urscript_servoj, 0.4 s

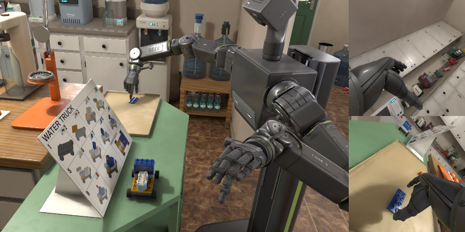R joints 89 72 -115 48 147 -75 -101, 463 -549 42, 1 1 -100, 45 89 1, 49, tips 13 -2 105, 13 81 105, 5 36 62, -8 34 56, -18 33 50. L joints -35 62 55 139 1 -67 63, 420 517 338, 66 56 -50, -38 -32 -87, 81, tips 13 10 103, 18 -89 104, 3 -90 105, -11 -90 102, -24 -88 86. Torso joints 718. Base. Camera 596 888 690, -21 -86 -47, -98 22 4
servoj([1.5620, 1.2537, -2.0081, 0.8428, 2.5633, -1.3047, -1.7698]) # right
rq_move(101) # right
set_thumb([0.013, -0.002, 0.105]) # right
set_index([0.013, 0.081, 0.105]) # right
set_middle([0.005, 0.036, 0.062]) # right
set_ring([-0.008, 0.034, 0.056]) # right
set_little([-0.018, 0.033, 0.050]) # right
servoj([-0.6091, 1.0898, 0.9625, 2.4210, 0.0123, -1.1771, 1.1031]) # left
rq_move(0) # left
set_thumb([0.013, 0.010, 0.103]) # left
set_index([0.018, -0.089, 0.104]) # left
set_middle([0.003, -0.090, 0.105]) # left
set_ring([-0.011, -0.090, 0.102]) # left
set_little([-0.024, -0.088, 0.086]) # left
set_torso([0.718])
set_base([0.000, 0.000, 0.0000])

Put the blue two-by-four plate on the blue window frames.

servoj([1.5644, 1.2539, -2.0079, 0.8505, 2.5600, -1.3001, -1.7637]) # right
rq_move(99) # right
set_thumb([0.013, -0.003, 0.105]) # right
set_middle([0.005, 0.036, 0.061]) # right
set_middle([0.003, -0.089, 0.105]) # left
set_base([0.000, 0.000, 0.0003])
